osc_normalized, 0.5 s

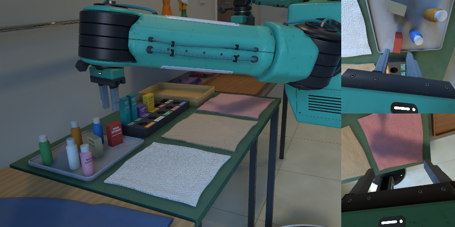R 431 -255 989, 0 0 -100, 0 -100 0, 110. L 620 294 883, 0 -1 -100, 99 -14 0, 37. Base. Camera -68 942 1173, 55 -77 -33, -82 -57 -6

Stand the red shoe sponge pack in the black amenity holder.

[0.002, 0.000, -0.001, 0.000, 0.000, 0.000, -1.00, -0.003, 0.017, -0.151, 0.000, 0.000, 0.000, 0.32, 0.000, 0.000, 0.000]
